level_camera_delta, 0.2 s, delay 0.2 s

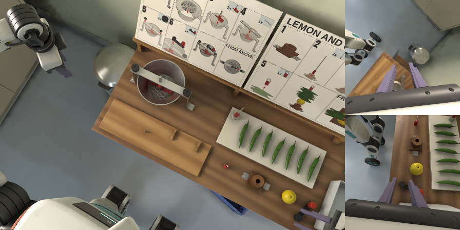R 444 1108 -108, -38 89 23, 51 0 86, 40. L -320 881 350, 0 100 0, -39 0 92, 42. Base. Camera 1915, 0 97 22, 100 0 0

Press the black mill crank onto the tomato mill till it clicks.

R500500500 L480498503500489500500 B500500500
